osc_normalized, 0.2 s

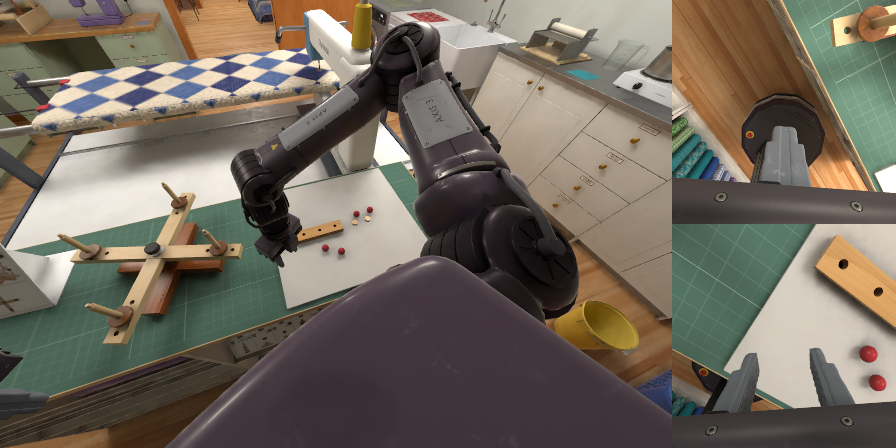R 408 -153 112, 0 -1 -100, 25 -97 1, 46. L 384 266 262, 0 0 -100, 50 -86 0, 0. Base. Head -44 54. Camera 108 -49 656, 42 -41 -81, -69 -72 0

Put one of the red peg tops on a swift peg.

[-0.155, -0.271, -0.069, 0.000, 0.000, 0.000, 0.17, 0.000, 0.000, 0.000, 0.000, 0.000, 0.000, 1.00, 0.000, 0.000, 0.000, 0.000, 0.000]
